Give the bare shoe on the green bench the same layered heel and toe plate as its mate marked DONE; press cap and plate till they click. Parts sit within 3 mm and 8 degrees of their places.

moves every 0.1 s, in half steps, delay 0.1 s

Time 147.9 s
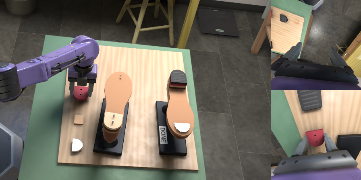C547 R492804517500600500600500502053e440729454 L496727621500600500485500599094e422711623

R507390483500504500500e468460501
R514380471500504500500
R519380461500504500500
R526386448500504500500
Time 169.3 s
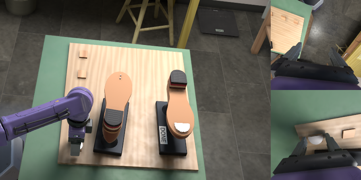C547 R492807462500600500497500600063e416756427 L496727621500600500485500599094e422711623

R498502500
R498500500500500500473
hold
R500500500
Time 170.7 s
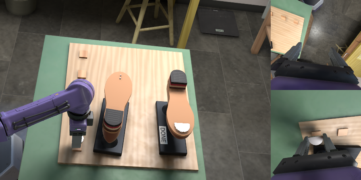C547 R492796463500600500487500599048e416754427 L496727621500600500485500599094e422711623

R511366517500450500500
R514364523500450500500
R520366532500450500500
R527372542500450500500
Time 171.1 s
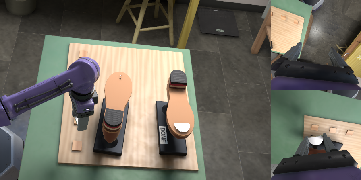C547 R494776465500600500462500592048e419744431 L496727621500600500485500599094e421711623

R536382555500450500500
R546402574500450498500
R557424591500450498500
R566458604500450498500
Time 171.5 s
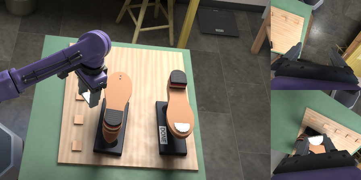C547 R500758474499600500438499579048e425730441 L496727621500600500485500599094e421711623

R572490610500450500500
R572522610500450500500
R572544608500450498500
R566560602502450498500
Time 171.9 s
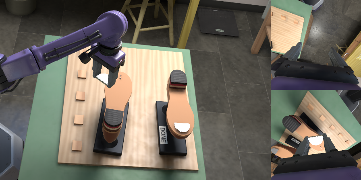C547 R511755491499600500419499559048e436723455 L496727621500600500485500599094e421711623

R561566593502450498500
R552564578502450498500
R543558564500450498500
R531544545500454498500
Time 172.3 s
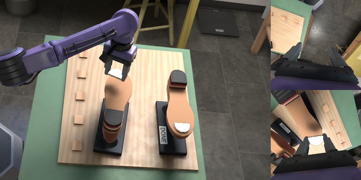C547 R520765505499600500406500535048e446726466 L496727621500600500485500599094e421711623

R522532532500458498500
R513520517500470500500
R507512511500480500500
hold
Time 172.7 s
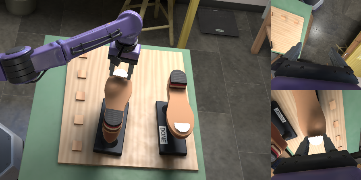C547 R524770510500600500401500514048e450728471 L496727621500600500485500599094e421711623

hold
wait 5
R500502500
R500506500
R500510500
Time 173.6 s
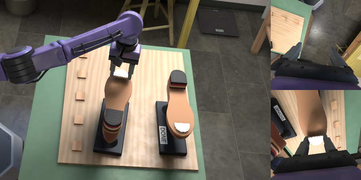C547 R524771510500600500401500511048e451729472 L496727621500600500485500599094e421711623

R500512500
R500514500
R500512500
R500510500
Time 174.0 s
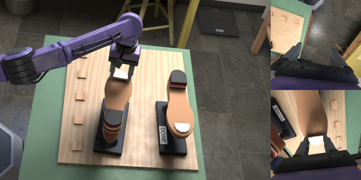C547 R524772510500600500401500511048e451729471 L496727621500600500485500599094e421711623

R498508500
R500506500500498500500
R500506500
hold
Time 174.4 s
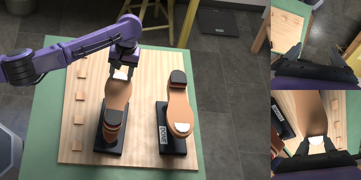C547 R524774511500600500401500511048e451730470 L496727621500600500485500599094e421711623

hold
R500500500500500500510
R500500500500500500509
hold
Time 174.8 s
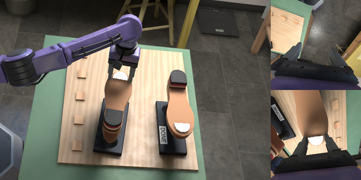C547 R524774510500600500401500510058e451730470 L496727621500600500485500599094e421711623

hold
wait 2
R500494500
R500488500
R500482500
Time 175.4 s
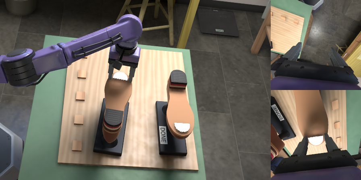C547 R524774510500600500401500510057e451730470 L496727621500600500485500599094e421711623

R498480500
R500482504500500500460
R501488510500500500460
R501494512500500500460
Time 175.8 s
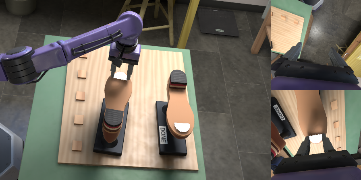C547 R524771511500600500401500510027e451729471 L496727621500600500485500599094e421711623

R501500510500500500483
R500506506
R500512502
R500518500
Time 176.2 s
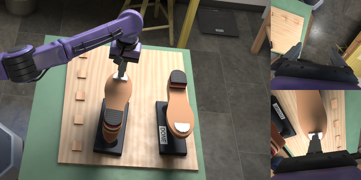C547 R524771512500600500401500510000e451729473 L496727621500600500485500599094e421711623

R502522500
R504526500
R506534500
R506542500
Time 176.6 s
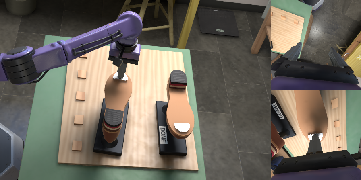C547 R524772512501600500401501510000e452729472 L495727621500600500485500599094e422711623

R508548501
R508550499
hold
hold
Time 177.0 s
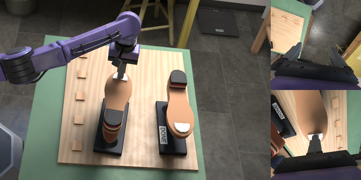C547 R524773512502600500401502510000e452730472 L494726621501600500485500599094e422711623

hold
R506538498
R504524498
R502508498
R500492498500500504540
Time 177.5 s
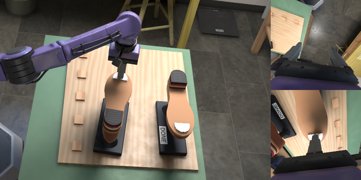C547 R524773512501600500401501510000e452730472 L495727621500600500485500599094e421711623

R498466498500500502540
R494440498500500500540
R484414499500500500540
R476408498500500500540
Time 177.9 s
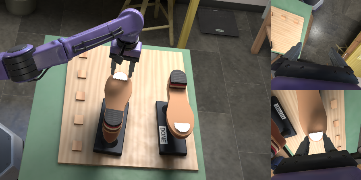C547 R524768512500600500401500510062e451728473 L496727621500600500485500599094e421711623

R470410498500500500517
R466418495
R468436495
R474456496
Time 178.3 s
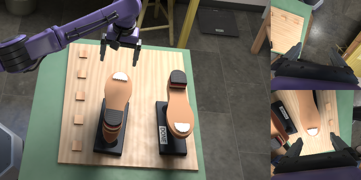C547 R520755512500600500401500510094e448722475 L496727621500600500485500599094e421711623

R484476499
R492488499
hold
hold
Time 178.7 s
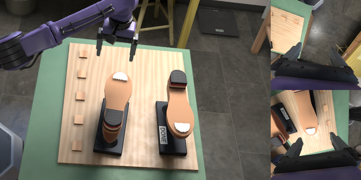C547 R517749511500600500401500510094e445719475 L496727621500600500485500599094e422711623

hold
hold
hold
hold
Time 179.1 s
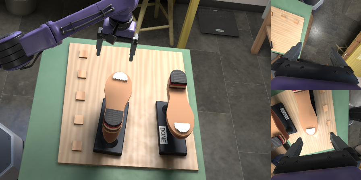C547 R517749511500600500401500510094e445719475 L496727621500600500485500599094e422711623

hold
hold
hold
hold
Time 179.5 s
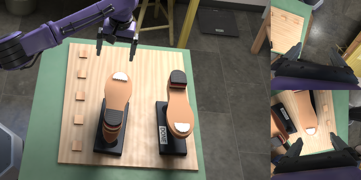C547 R517749511500600500401500510094e445719475 L496727621500600500485500599094e421711623

done
